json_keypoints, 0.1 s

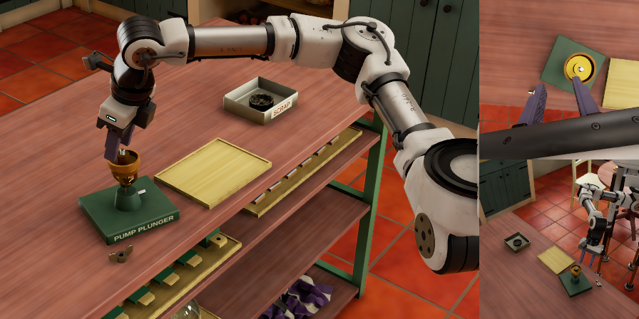R 810 -153 185, 30 -10 -95, -10 -99 7, 39. Camera 337 789 851, 22 -80 -56, -96 -27 1
{"arm": {"points": [774.2, -141.4, 299.3, 812.9, -123.5, 183.4, 807.2, -182.3, 187.5]}}

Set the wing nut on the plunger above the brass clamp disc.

{"arm": {"points": [769.4, -96.6, 288.8, 787.9, -76.1, 168.4, 800.8, -133.5, 175.1]}}
